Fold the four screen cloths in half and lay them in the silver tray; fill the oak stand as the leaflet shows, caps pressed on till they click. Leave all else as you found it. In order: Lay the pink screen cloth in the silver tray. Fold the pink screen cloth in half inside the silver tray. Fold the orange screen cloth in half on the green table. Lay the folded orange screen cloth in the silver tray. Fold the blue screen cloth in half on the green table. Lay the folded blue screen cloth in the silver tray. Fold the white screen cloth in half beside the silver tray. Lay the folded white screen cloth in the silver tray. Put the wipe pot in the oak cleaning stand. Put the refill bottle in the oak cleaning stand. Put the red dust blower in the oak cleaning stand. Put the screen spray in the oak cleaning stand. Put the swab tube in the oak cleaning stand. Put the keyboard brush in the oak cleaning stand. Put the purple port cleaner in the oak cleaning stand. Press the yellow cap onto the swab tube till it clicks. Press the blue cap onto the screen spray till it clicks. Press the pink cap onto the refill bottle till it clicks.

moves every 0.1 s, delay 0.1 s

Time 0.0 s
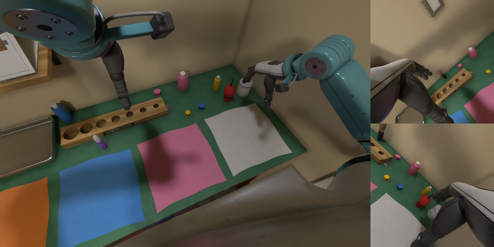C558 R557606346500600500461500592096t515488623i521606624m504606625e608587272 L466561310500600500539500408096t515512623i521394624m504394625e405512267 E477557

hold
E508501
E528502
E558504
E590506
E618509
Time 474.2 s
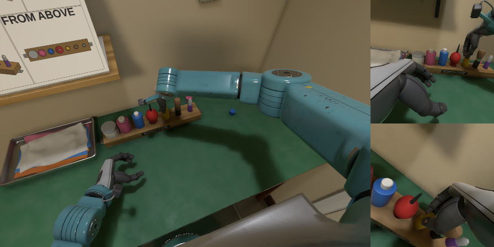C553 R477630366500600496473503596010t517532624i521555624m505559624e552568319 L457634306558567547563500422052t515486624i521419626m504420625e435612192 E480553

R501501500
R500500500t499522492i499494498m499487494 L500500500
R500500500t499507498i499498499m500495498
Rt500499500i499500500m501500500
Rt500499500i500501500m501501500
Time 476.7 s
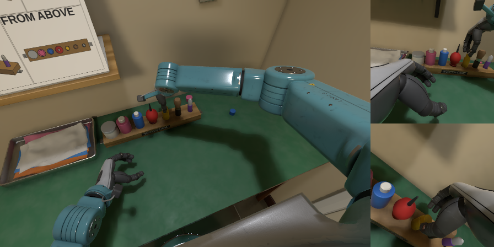C553 R477625365500600496473504596036t515521624i521572625m504572625e553566320 L458634305558567547563500422052t515486624i521419626m504420625e435612192 E480553

R501492499
R503494496500500501500
R505496493500501502500
R508497488501502503500
R511496484501502505500t500499500i500501500e522500499
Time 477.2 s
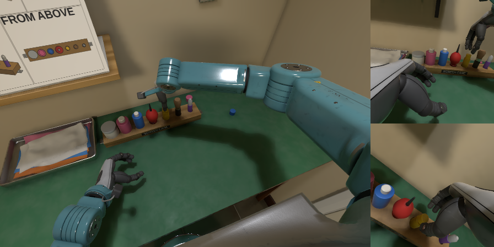C553 R478622363499600496473503596036t515521624i521572625m504572625e556565320 L458634305558567547563500422052t515486624i521419626m504420625e435612192 E480553

R514497482501502506500
R516498482501503505500
R516499484500503505500
R516499487500503505500
R519501491500504505500
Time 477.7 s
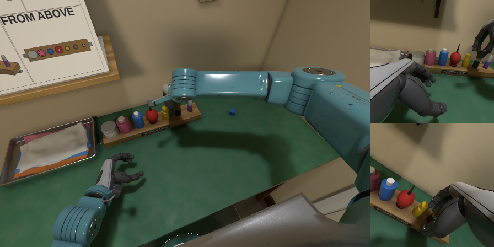C553 R485620354489599499478499597038t515521624i521573625m504572625e568566318 L457634305558567547562500422052t515486624i521419626m504420625e435612192 E480553

R523502494500504505500
R528504497500504505500
R533506500500505504500
R537507503499505504500e534494487
R540508505499505504500
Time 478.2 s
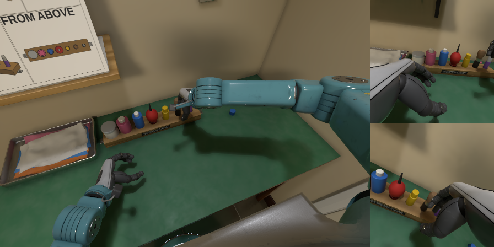C553 R498621351480598500486497599038t515520624i521573625m504572625e584568313 L457634305558567547562500422052t515486624i521419626m504420625e435612192 E480553

R542509506499505505500
R542509507500505504500
R539509508500505504500
R535509510500505504500
R533509512500504503500
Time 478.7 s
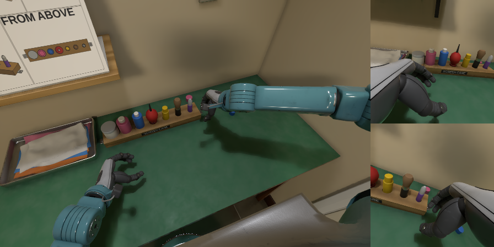C553 R519626355472596502495497600038t515520624i521573625m504572625e601564304 L457634305558567547562500422052t515486624i521419626m504420625e435612192 E480553

R532510514500504503500
R531512516500504503500e511492492
R531513519500504503500
R531513521500504503500
R530514521500503503500
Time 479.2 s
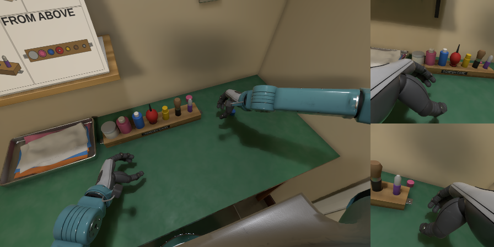C553 R536632363467594504503497600038t515520624i521573625m504572625e608561298 L457634306558567547563500422052t515486624i521419626m504420625e435612192 E480553

R529514521500503503500
R527513520500503502500
R522511517501503502500
R518509515
R513507511500502501500
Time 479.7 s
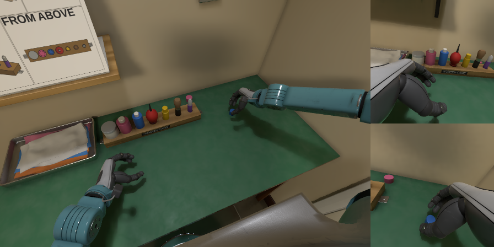C553 R551639374462592506508497600038t515520624i521573625m504572625e609561297 L457635305558567547563500422052t515486624i521419626m504420625e435612192 E480553

R508504507
R503502504
hold
R500500500
hold
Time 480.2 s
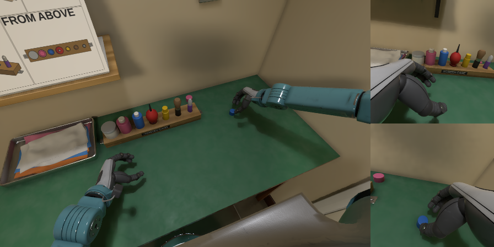C553 R555641377462592507510497599038t515520624i521573625m504572625e608562298 L457635305558567547563500422052t515486624i521419626m504420625e435612192 E480553

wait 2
R499502500
R498503500
R497505500
R498506501
R498506501
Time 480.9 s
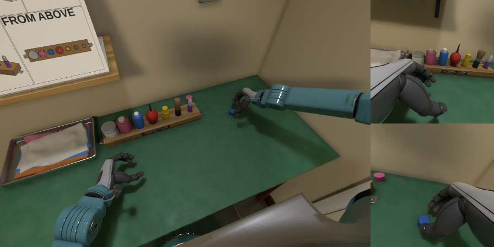C553 R554642377462592507510497599038t515520624i521573625m504572625e607563298 L457635306558567547563500422052t515486624i521419626m504420625e435612192 E480553

R498506500
R498506500
R498505500
R499505500
R499505500
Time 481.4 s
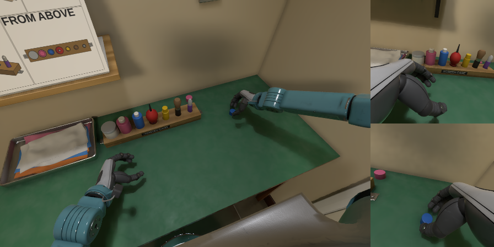C553 R553645377461592507510497599038t515520624i521573625m504572625e606565299 L457635305558567547563500422052t515486624i521419626m504420625e435612192 E480553

R499505500
R499505500
R499503500
R499502501
hold
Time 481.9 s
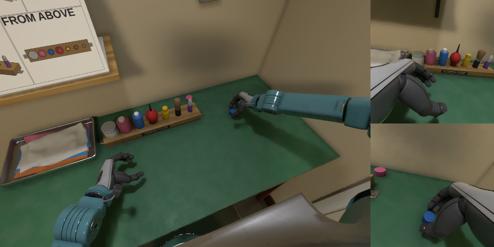C553 R552648377462592507510497599038t515520624i521573625m504572625e604567299 L457635305558567547563500422052t515486624i521419626m504420625e435612192 E480553

hold
hold
Rt500505500i500496500m500496500
hold
Ri500496500m500496500
Rt500504500i500496500m500496500
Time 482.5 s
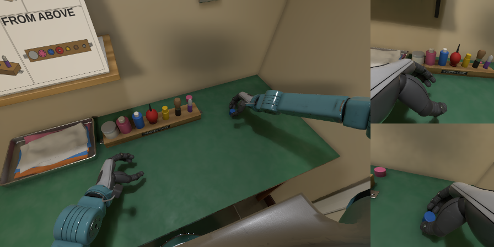C553 R552648378462592507510497599030t515525624i521570625m505569625e604567299 L457635305558567547563500422052t515486624i521419626m504420625e435612192 E480553

Ri500496500m500496500
Rt500504500i500496500m500496500
Rt500504500i500496500m500496500
Rt500499500i500496500m500501500
Ri500496500
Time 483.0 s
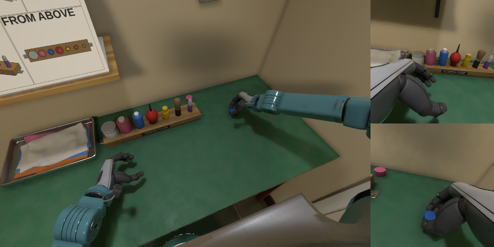C553 R552648378462592507510497599022t515528625i521564625m504564625e604567299 L457635306558567547563500422052t515486624i521419626m504420625e435612192 E480553

Rt500505499i500499500m500499500
Rt501511497i499496498m500496499
Rt501510498
Rt500507499
Rt500508499i500495499m500496499
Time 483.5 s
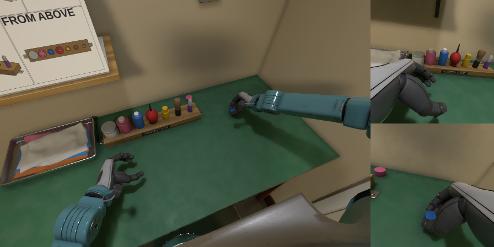C553 R552648378462592507510497599020t516529624i521563625m504565625e604567299 L457635306558567547563500422052t515486624i521419626m504420625e435612192 E480553

Rt500510498i500494499
hold
Ri500494498m500495498
Rt500510497
hold
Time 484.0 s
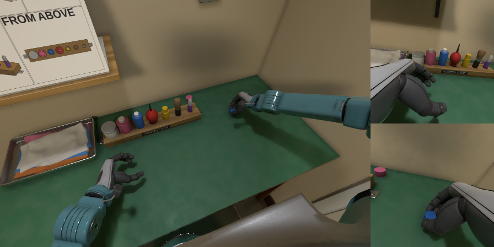C553 R552648378462592507510497599019t515530625i521562625m504565625e604567299 L457635306558567547563500422052t515486624i521419626m504420625e435612192 E480553

hold
R500498499
R499495499
R499492499499500499500
R499491500498500499500
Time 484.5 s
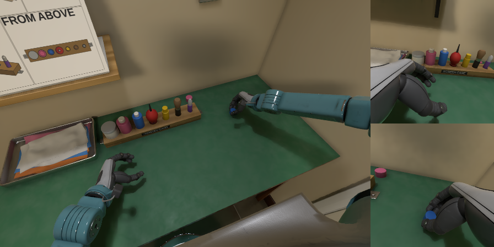C553 R552647377462592507510497599019t515530624i521561625m504564625e605567299 L457635305558567547563500422052t515486624i521419626m504420625e435612192 E480553

R498490499498499499500
R498489498499499499500
R498488498499499499500e503490502
R497488497e503490502
R493488495499499499500
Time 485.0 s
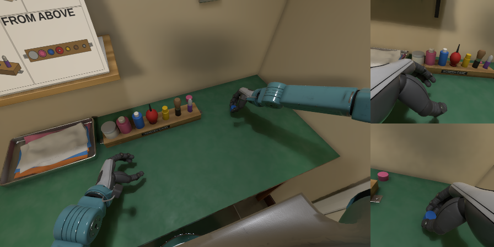C553 R551641376464593504509500600019t515530624i521561625m504564625e606562300 L457635306558567547563500422052t515486624i521419626m504420625e435612192 E480553

R490489492500498499500
R485488487500497500500
R479487483500497500500
R473486480500496500500
R469486478500496500500
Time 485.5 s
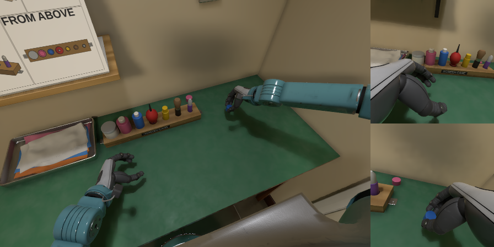C553 R543634370464593502505500600019t515530624i521561625m504564625e608560299 L457634305558567547563500422052t515486624i521419626m504420625e435612192 E480553

R467487477499496500500t500512497m500494499
R465487478499495501500t500511497m500495499
R464487481500495501500
R464488483500495500500e488503511
R464489485500495500500e485503513
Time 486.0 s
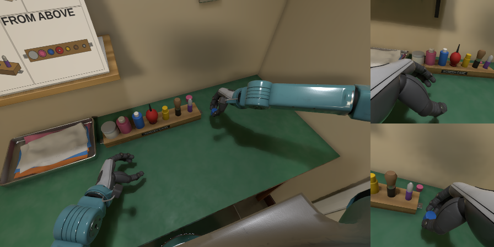C553 R525627359464593499497500600018t515530624i521561625m504564626e606561301 L457634305558567547563500422052t515486624i521419626m504420625e435612192 E480553

R463490486500495500500
R461491486500495500500
R460490485500494500500
R459490485500494500500
R458491485500494500500e472506515
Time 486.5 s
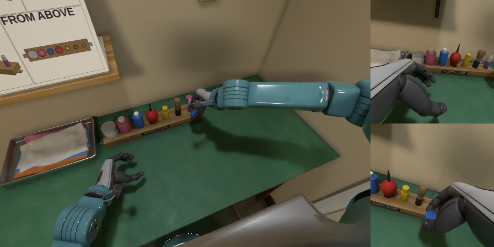C553 R504621350464593496487500599018t515530624i521561625m504564626e596564307 L458634305558567547563500422052t515486624i521419626m504420625e435612192 E480553

R458492485500495500500e470505514
R459493486500495500500e469505512
R461494486500495500500i499496499m501494497e469505511
R463495487500495500500
R462496490500496501500
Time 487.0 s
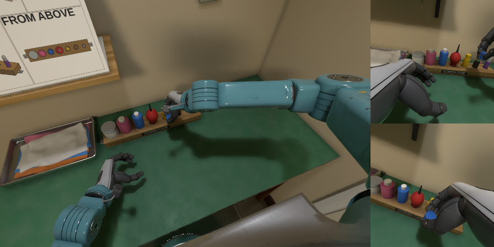C553 R483618343465593492477500597019t515530624i521562625m504564625e580567315 L457634305558567547563500422052t515486624i521419626m504420625e435612192 E480553

R461496493500496501500
R460497497500496500500
R461498501500496500500e463498506
R467499505500497500500
R475498509t500512497i500494498
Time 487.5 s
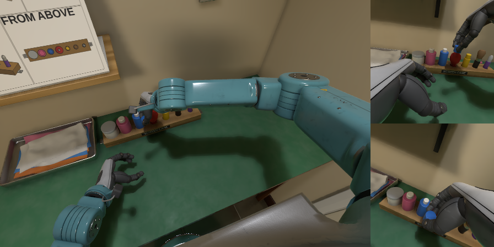C553 R462616341466593489470500595019t515530624i521562625m504564625e561569318 L458634305558567547563500422052t515486624i521419626m504420625e435612192 E480553

R483499511t500513496i500493498m500493498
R488500513t500510497i500495499m500494498
R492502515
R493502515
R494502514
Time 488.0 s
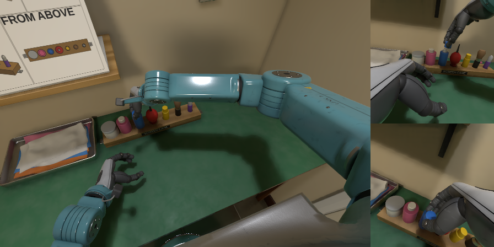C553 R454616348466593489470500595019t514530624i521562625m504565625e552568319 L458634305558567547563500422052t515486624i521419626m504420625e435612192 E480553

R495502512
R497503509
R498504507
R499504506
R499504505
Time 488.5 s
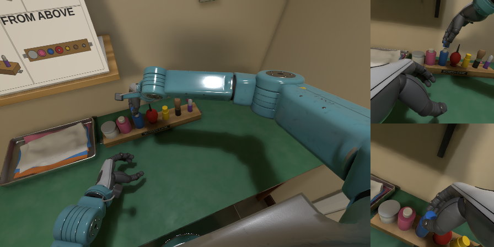C553 R452618353466593489470500595019t514530624i521562625m504565625e548568318 L457634305558567547563500422052t515486624i521419626m504420625e435612192 E480553

R499504504
R500503502
hold
hold
hold
R500501500501500500500
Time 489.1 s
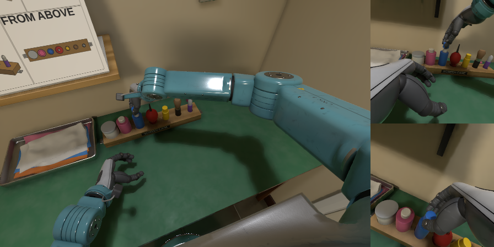C553 R452619354466593489470500595019t514530624i521562625m504565625e547568318 L457634305558567547563500422052t515486624i521419626m504420625e435612192 E480553

R499501500501500499500
R499501500502500499500
R499501500502500499500
R500501500502500499500
R500501500
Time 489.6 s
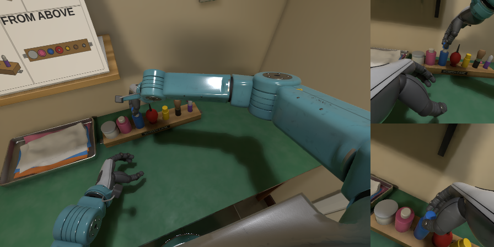C553 R452620354467594492470498595019t514530624i521562625m504565625e547569318 L457634305558567547563500422052t515486624i521419626m504420625e435612192 E480553

R499502500501500499500
R499503500
R500503500
R500503500t502510497m501493497
R500503500
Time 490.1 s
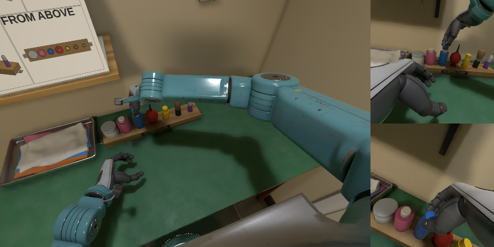C553 R452621354468594493470497595019t514530624i521562625m504565625e546569318 L457634305558567547563500422052t515486624i521419626m504420625e435612192 E480553

R500504500
R500504500
R500503500
hold
R500501500
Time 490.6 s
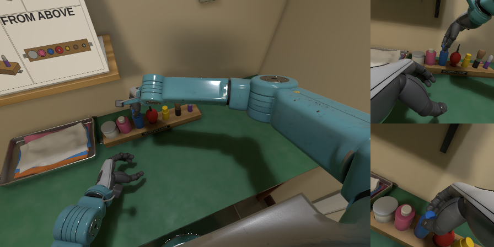C553 R452623354468594493470497595019t516529624i521562625m505564625e546570317 L457634305558567547563500422052t515486624i521419626m504420625e435612192 E480553

Re500497501
hold
hold
hold
Rt500516496i499492497m500492497
